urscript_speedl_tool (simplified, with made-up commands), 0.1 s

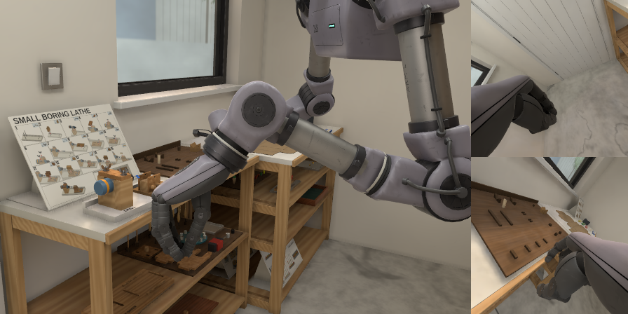R -56 417 1510, -4 99 15, 4 -14 99, 28, tips 15 17 125, 23 76 126, 5 43 74, -11 40 66, -27 38 59. L -63 280 558, 4 99 -16, 100 -4 1, 0, tips 14 -41 123, 21 -51 125, 5 -50 125, -11 -51 122, -29 -52 109. Base. Camera 493, 1 25 97, 100 -4 0

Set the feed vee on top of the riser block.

right: speedl(in_tool([-0.013, 0.023, 0.009, -0.06, 0.00, -0.11]), a=5)
right: rq_move(181)
right: set_thumb([0.000, 0.000, 0.000])
right: set_index([0.000, 0.000, 0.000])
right: set_middle([0.000, 0.000, 0.000])
right: set_ring([0.000, 0.000, 0.000])
right: set_little([0.000, 0.000, 0.000])
left: speedl(in_tool([0.000, 0.000, 0.000, 0.00, 0.00, 0.00]), a=5)
left: rq_move(254)
left: set_thumb([0.000, 0.000, 0.000])
left: set_index([0.000, 0.000, 0.000])
left: set_middle([0.000, 0.000, 0.000])
left: set_ring([0.000, 0.000, 0.000])
left: set_little([0.000, 0.000, 0.000])
set_base([0.000, 0.000, 0.00])
